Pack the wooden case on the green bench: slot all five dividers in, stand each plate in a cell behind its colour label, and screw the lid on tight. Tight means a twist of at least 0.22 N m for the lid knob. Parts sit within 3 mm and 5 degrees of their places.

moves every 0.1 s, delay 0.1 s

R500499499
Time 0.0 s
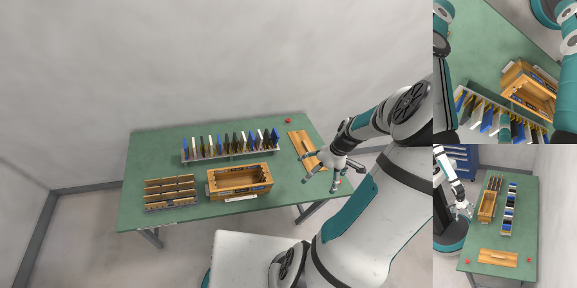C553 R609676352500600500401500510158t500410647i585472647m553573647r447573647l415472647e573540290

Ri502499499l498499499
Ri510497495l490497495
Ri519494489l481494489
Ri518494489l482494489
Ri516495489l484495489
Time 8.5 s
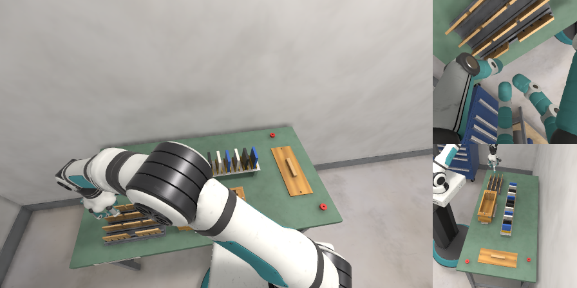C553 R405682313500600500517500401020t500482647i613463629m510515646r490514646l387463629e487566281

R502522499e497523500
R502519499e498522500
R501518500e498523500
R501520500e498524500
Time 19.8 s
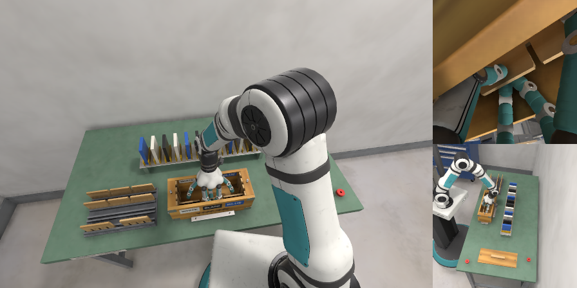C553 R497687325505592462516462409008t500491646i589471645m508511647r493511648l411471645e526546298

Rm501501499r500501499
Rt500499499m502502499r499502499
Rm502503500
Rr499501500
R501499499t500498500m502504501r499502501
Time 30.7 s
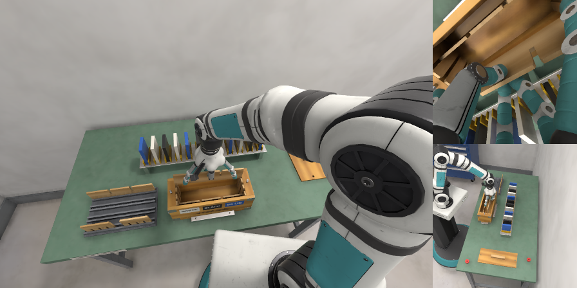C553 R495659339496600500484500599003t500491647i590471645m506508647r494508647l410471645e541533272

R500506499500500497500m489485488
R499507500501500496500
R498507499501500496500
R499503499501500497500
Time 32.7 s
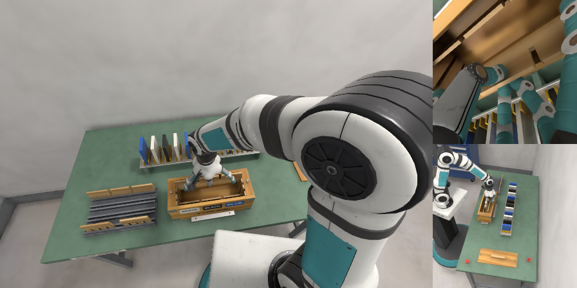C553 R495669339503600509484492598003t500491647i590471645m506508647r494508647l410471645e537534276

R501510497515500502500
R501511498514500503500
R501511498512500503500
R501510498509500502500t500514492m489483487
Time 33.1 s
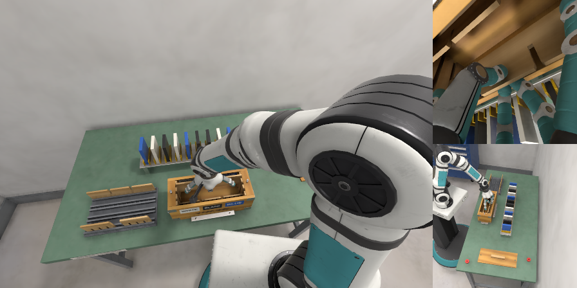C553 R495674339499595530484471594004t500492646i590471645m506508648r493509648l410471645e536534273

R500512499507500501500
R501516500
R501519500
R501518501t500513492m489482486r507487491
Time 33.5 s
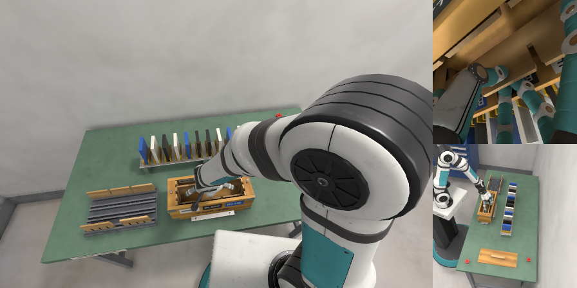C553 R494680338498592539485461591004t500493646i590471645m506509648r494509648l410471645e532535276

R500514501
R500507500
R501501500
hold
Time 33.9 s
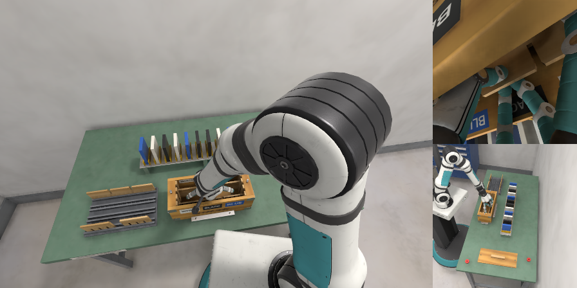C553 R494687338498592539485461591004t500493646i590471645m506509648r493509648l410471645e528538281

hold
R501498500500500500500t500508495m492488491r505491494
Rt500502499m498497498r501498499
Rt500499500m500501500r500501500
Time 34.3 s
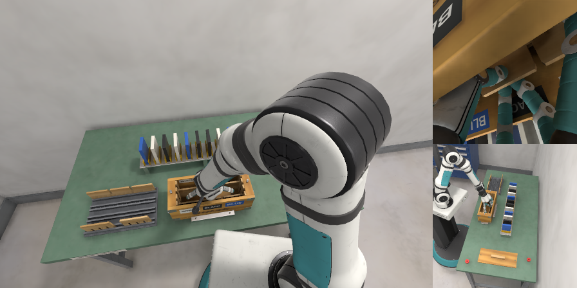C553 R495687338498592538485462591004t500493646i590471645m506509648r493510648l410471645e528538281

R500499500
Rm500500499r500500499
Rt500500499m500500499r499500499
Rt500497499m502502499r498503499
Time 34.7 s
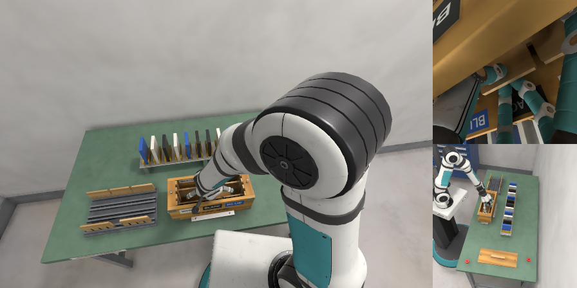C553 R494687338498592538485462591008t500490647i590471645m507511648r492511648l410471645e528538281

R501499500t500497499m502503500r498503500
Rt500497499m503504500
Rr498504501
Rm503506501r497505501
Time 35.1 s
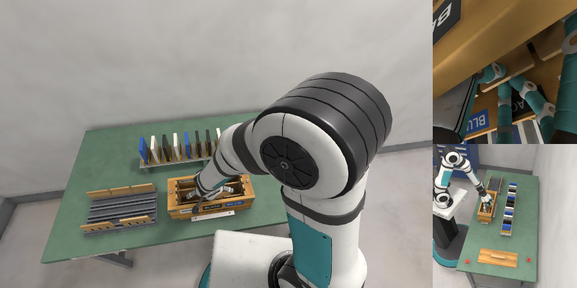C553 R494687338498592539485461591009t500488645i590471645m507510647r492511647l410471645e528538281

Rt500497501m503507502
Rm504508502r497507502
Rt500497502m504509503
Rt500496502m504510503r496508503
R501497500m505510503r496509503
R501489500m505511503r495509504
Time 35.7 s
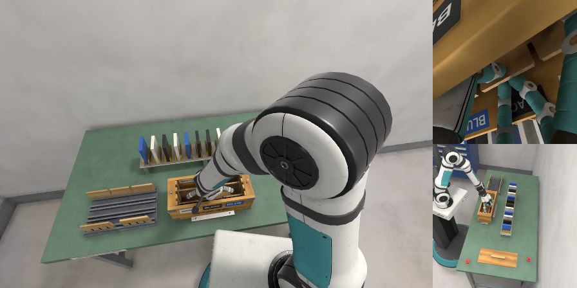C553 R494687338498592539485461591010t500488646i590471645m507510646r492511646l410471645e528538281

R501477500r496510504
R501466500501500501500m503510503r497508503
R499459501t500502500m501508502
R494454501499500500500i504499498m499503501r501500500l496499498
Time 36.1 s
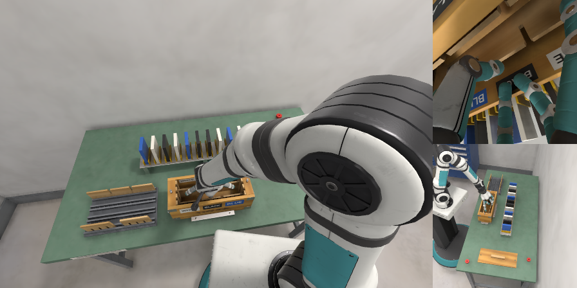C553 R494678338497592540485460591022t500485647i590471645m512516648r488518649l410471645e534534274

R485457499498500499500t500498500i511496494m500498499r501498498l489496494
R468473498496499499500t500496500i515495491m499495498r501496497l487496492
R454489499494499500500i513496492r501496498l487496492
R449501500493500500500i511497492m499497498r501498499l488496491
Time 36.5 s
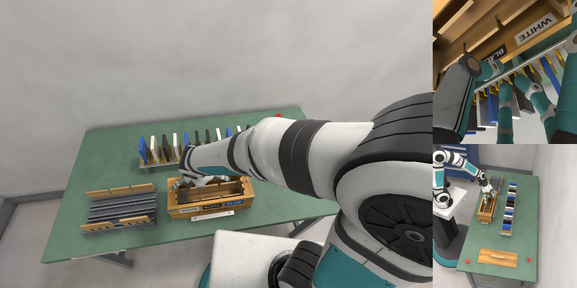C553 R484661338497593536484464592022t500483647i601467639m511517648r489516648l400468639e541532266

R449506500493500500500i508498493l490497493
R450507499493500500500l493497494
R450507499493500500500i504499496
R449507499494500500500i502499498r500499499l498499498
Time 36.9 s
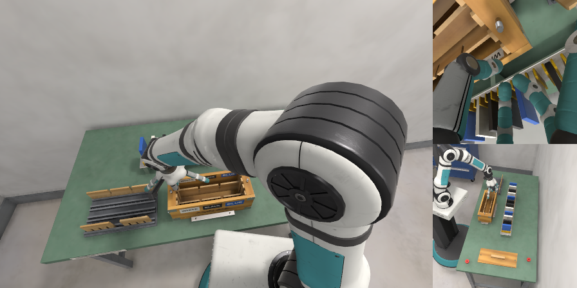C553 R464663337499596527484473595021t500482647i608465633m510515647r489515647l389464631e527536274

R449507500494499500500i502499498
R449507499494499501500i502499498
R449507499494500501500
R450507499493500500500
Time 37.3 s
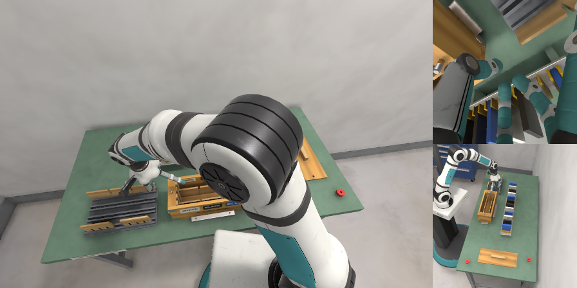C553 R439667336499599517484483597020t500482647i607465634m510515647r489514646l387463629e512545281

R450507499493499500500
R449507499494499501500
R450509499494500501500
R453513499494500500500
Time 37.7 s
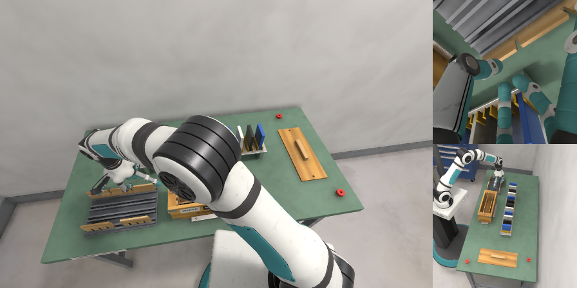C553 R416671336500600507483494598020t500482647i607465634m510515647r489514646l387463629e497558287

R460518499495500500500
R476520500497500501500
R492517500
R499508500
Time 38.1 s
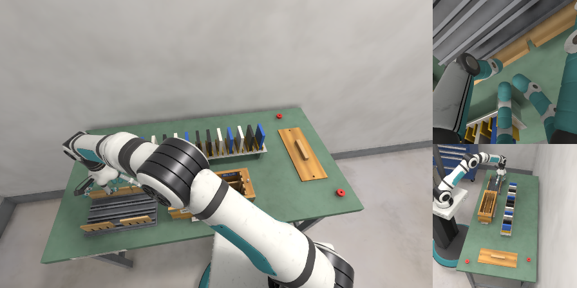C553 R402679335501600500483500599020t500482647i607465634m510515647r489514646l387463629e485575291

R501502499
hold
hold
R501505499
R502512499
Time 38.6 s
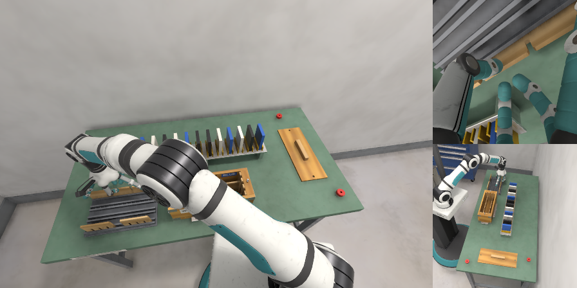C553 R401681335500600500483500599020t500482647i607465634m510515647r489514646l387463629e484577291

R502515499
R501514500t500502500i506498495m499499500r501499500
R501509499t500505500m497496500r503497500
R501503499t500505500
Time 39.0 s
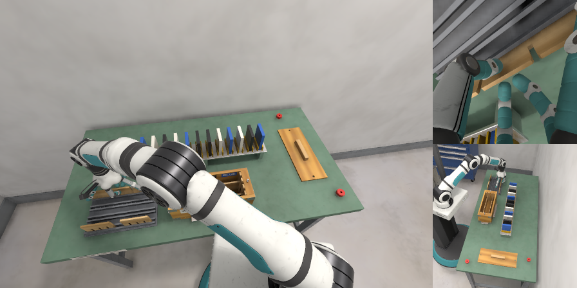C553 R402687335500600500483500599020t500482647i608465634m510515647r490514646l387463629e483579292

Rt500505500m497496500r503496500
Rt500505500m497495500r503496500
Rt500505500r503496500
Rt500505500m497495500r503496500
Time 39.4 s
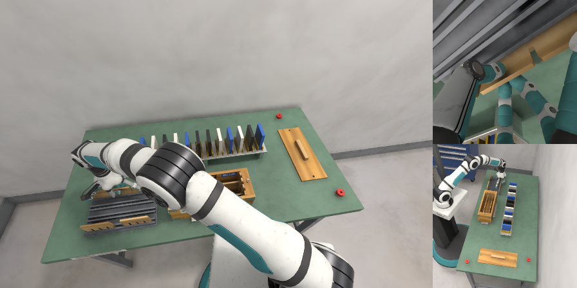C553 R402688335500600500483500599009t500489647i611464631m507511647r492511647l387463629e483580292

Rt500502499m498498499r501499499
Rt500507496i500500499m495494496r504495496l502501502
Rt500512492i497501502m492490492r507491493l505502505
Rt500516489i495502505m491488490r509488491l506502505
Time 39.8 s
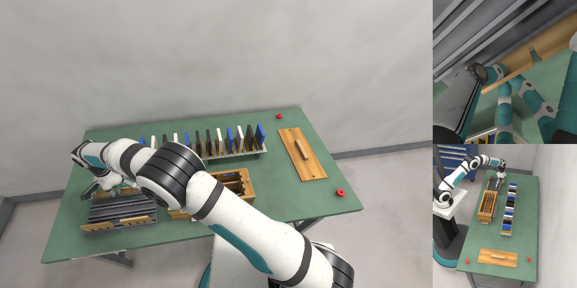C553 R402688335500600500483500599006t500490647i611464631m507509648r493509647l388463629e483580292

R501498500t500515490i494502505l506502505
R501490499i496501503m491488491l506502505
R501480499i496501503l506502505
R501464499i496501503l506502505
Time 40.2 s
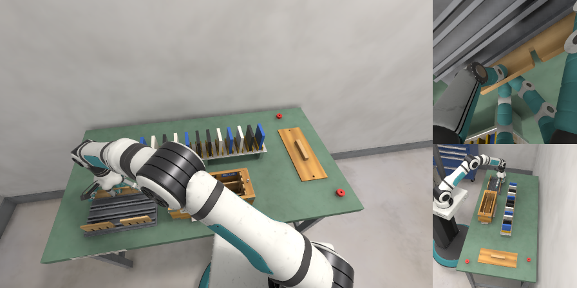C553 R402687335500600500483500599004t500492646i604466637m506508647r494508646l394466635e483579292

R502453499
R504447499
R510449499
R525459498
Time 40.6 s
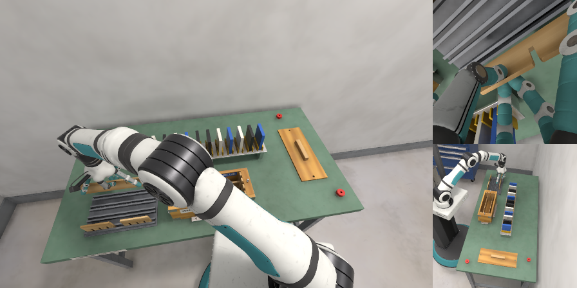C553 R402671335500600500483500599004t500492646i600467640m506508647r494508646l400467640e488571290

R540472497
R550483497
R553491497
R554494497
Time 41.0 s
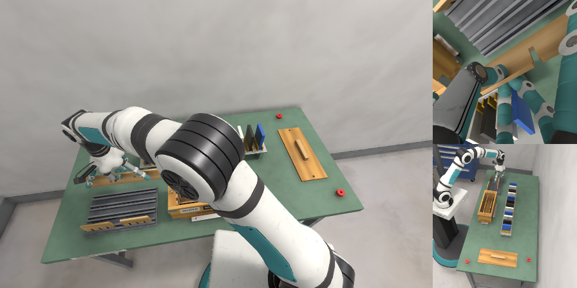C553 R414656335500600501483499599004t500492646i600467640m506508647r494508646l400468640e500555286

R554494496
R554494496
R554494496
R554495497
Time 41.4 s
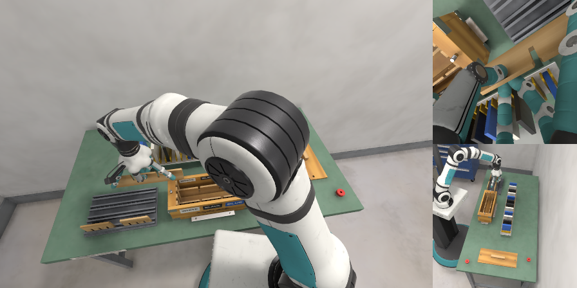C553 R441654334499600500483499599004t500492646i600467640m506508647r494508646l400468640e515543281

R554495497
R553494497
R553494497
R554494497
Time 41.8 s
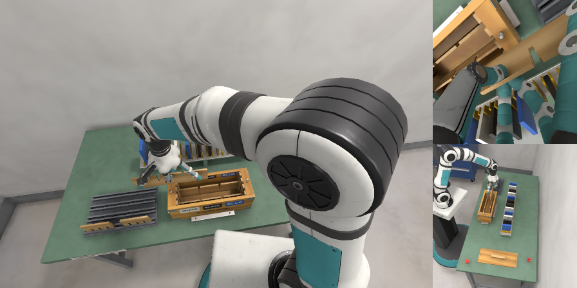C553 R464652333499600500483500599004t500492646i600468640m506508647r494508646l400468640e530536275

R554495496
R552499497
R548505497
R532513498
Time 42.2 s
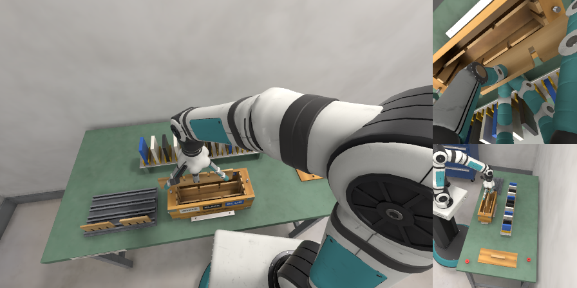C553 R487650332499600500483500599004t500492646i600468640m506508647r494508646l400468640e542532267

R514517499
R504512500
hold
hold
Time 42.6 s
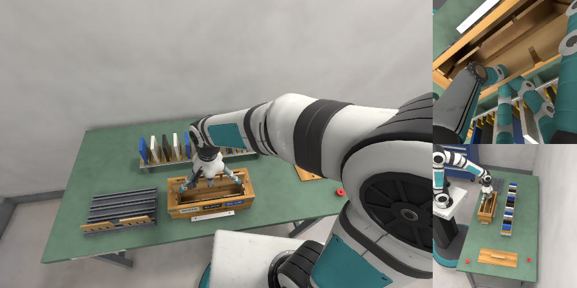C553 R495656332500600500483500599004t500492646i600467640m506508647r494508646l400468640e544531267

hold
R501499500500500502500
R502499501500500503500
R504499501500500504500
